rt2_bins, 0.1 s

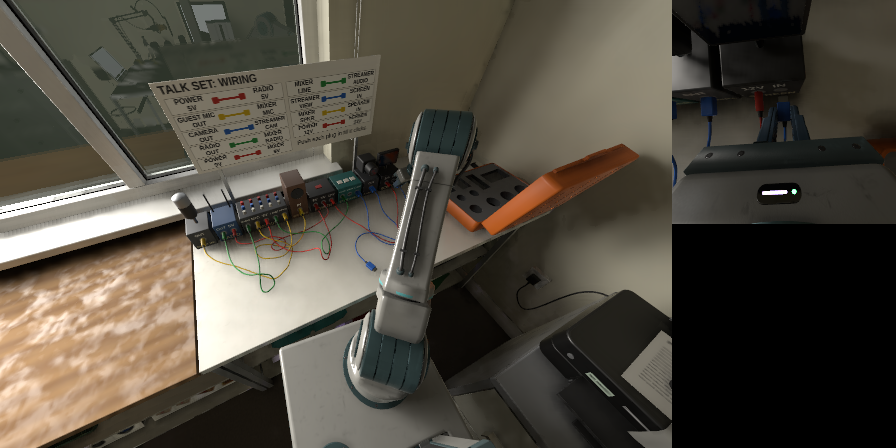R 613 -355 49, 49 5 -87, 9 -100 0, 18. Base. Camera -2 125 639, 62 -21 -75, -32 -95 0

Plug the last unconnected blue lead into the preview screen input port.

0 130 128 128 128 128 130 254 128 128 128
